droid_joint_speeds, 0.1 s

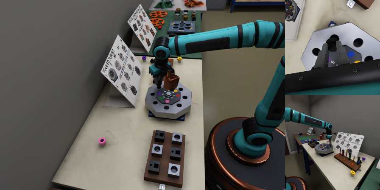R joints 3 -2 104 -6 71 -133, 658 -54 937, 10 -11 -99, -75 -66 0, 18. Camera 557 710 1573, 19 -70 -69, -98 -19 -7

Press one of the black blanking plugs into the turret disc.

[0.02, 0.00, 0.05, 0.03, -0.06, -0.02, 0.92]
